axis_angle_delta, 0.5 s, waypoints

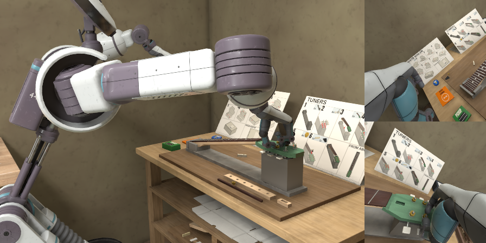R 718 -212 168, 6 -3 -100, 99 -13 6, 3, tips 25 41 133, 27 76 136, 8 54 92. L 561 516 352, 1 0 -100, -100 0 -1, 42, tips 22 -16 147, 21 -101 148, 9 -55 93. Base. Camera -19 -1274 566, 33 92 -23, 94 -35 -4

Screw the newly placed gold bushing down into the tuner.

right position: 0.3 0.2 0.0; rotation: 0.03 0.01 1.00 40.4; gripper: 0.3; thumb: 0.0 0.0 0.0; index: 0.0 0.0 0.0; middle: 0.0 0.0 0.0
left position: 0.1 0.1 -0.1; rotation: 0.20 0.98 0.08 0.1; thumb: -0.1 -0.1 0.0; index: 0.0 0.0 0.0; middle: 0.0 0.0 -0.1
base: 0.0 0.0 0.0
